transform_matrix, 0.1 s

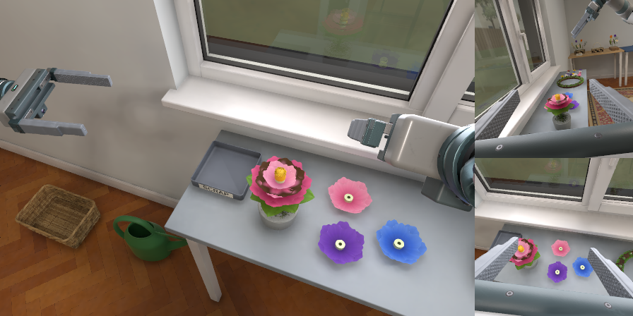R 396 -453 499, 72 -4 -69, -20 -97 -15, 128. L 563 84 408, -4 -100 -6, -100 4 -3, 128. Camera 87 -276 847, 62 10 -78, 9 -99 -6
right matrix: 0.664 -0.199 0.721 0.396 -0.248 -0.968 -0.039 -0.453 0.705 -0.153 -0.692 0.499; gripper: 0.128
left matrix: -0.029 -0.999 -0.040 0.563 -0.062 0.042 -0.997 0.084 0.998 -0.027 -0.063 0.408; gripper: 0.128

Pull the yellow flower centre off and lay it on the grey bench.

right matrix: 0.697 -0.107 0.710 0.417 -0.169 -0.985 0.018 -0.441 0.697 -0.132 -0.704 0.486
left matrix: -0.030 -0.999 -0.040 0.563 -0.062 0.042 -0.997 0.084 0.998 -0.027 -0.063 0.408
